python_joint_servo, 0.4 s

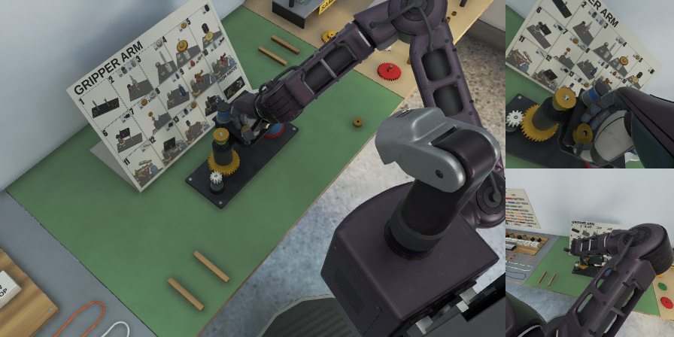R joints 121 17 -124 117 64 -57 103, 476 17 179, 0 0 -100, 99 15 0, 26, tips 12 19 104, 20 58 105, 5 58 105, -9 35 48, -18 35 43. Torso joints 601. Base. Camera -76 314 1022, 46 -26 -85, -49 -87 0
arm.servo_j([2.107, 0.292, -2.172, 2.050, 1.117, -0.997, 1.794])
arm.gripper.move(0.026)
arm.move_thumb(0.012, 0.019, 0.104)
arm.move_index(0.020, 0.058, 0.105)
arm.move_middle(0.005, 0.058, 0.105)
arm.move_ring(-0.009, 0.035, 0.048)
arm.move_little(-0.018, 0.035, 0.043)
torso.move(0.601)
base.move(0.000, 0.000, 0.000)

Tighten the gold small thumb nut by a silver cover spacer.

arm.servo_j([2.107, 0.438, -2.242, 1.973, 1.364, -0.498, 0.841])
arm.move_thumb(0.013, 0.020, 0.104)
arm.move_index(0.020, 0.059, 0.105)
arm.move_ring(-0.009, 0.034, 0.053)
arm.move_little(-0.018, 0.033, 0.048)
